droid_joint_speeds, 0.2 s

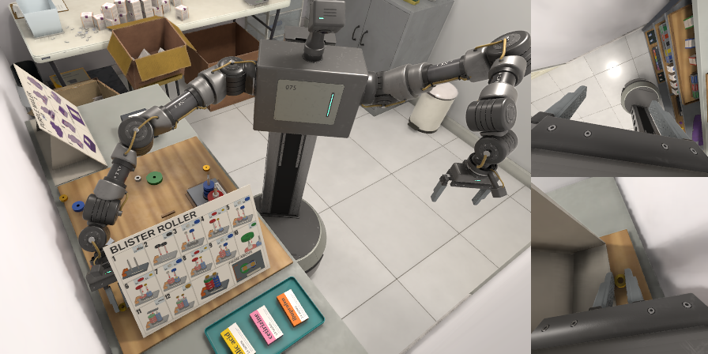R joints 81 47 -112 43 -15 34 -99, 742 -504 46, 63 39 -67, 53 -85 0, 20. L joints -29 140 32 103 -69 38 137, 479 416 314, 0 0 -100, 0 -100 0, 110. Torso joints 735. Base. Camera 1142 -161 1090, -66 3 -75, -4 100 8

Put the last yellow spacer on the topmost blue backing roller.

[0.37, 0.59, -0.26, 0.86, -0.13, 0.18, -0.51, 1.00, -0.02, 0.00, -0.01, -0.03, 0.01, 0.00, -0.03, 0.00, 0.000, 0.000, 0.000, 0.00]
